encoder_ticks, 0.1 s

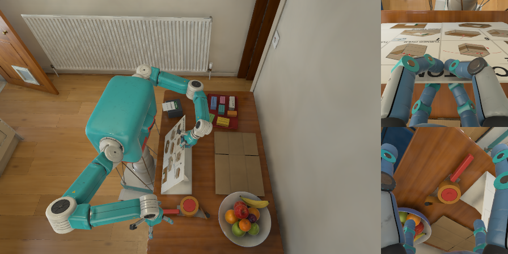R joints 56 118 -50 120 113 -85 -69, 303 -486 1087, 0 -1 -100, -1 100 -1, 126, tips 0 -73 123, 72 0 123, 0 72 123, -72 0 123. L joints 83 15 -64 78 -70 98 -135, 340 -44 1000, -50 -9 -86, -72 60 36, 1, tips 0 9 121, 10 0 118, 0 -6 122, -5 0 123. Torso joints 463. Base. Camera 481 -663 2129, -9 55 -83, 98 18 1
2684,3386,1479,3416,3336,1079,1268,126,0,-73,123,72,0,123,0,72,123,-72,0,123,2991,2216,1320,2937,1254,3157,518,1,0,9,121,10,0,118,0,-6,122,-5,0,123,463,0,0,2048

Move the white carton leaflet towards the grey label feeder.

2684,3386,1479,3416,3336,1079,1268,126,0,-73,123,72,0,123,0,72,123,-72,0,123,2991,2216,1321,2936,1256,3159,517,0,0,-14,103,-15,0,98,0,29,85,31,0,86,463,0,0,2048
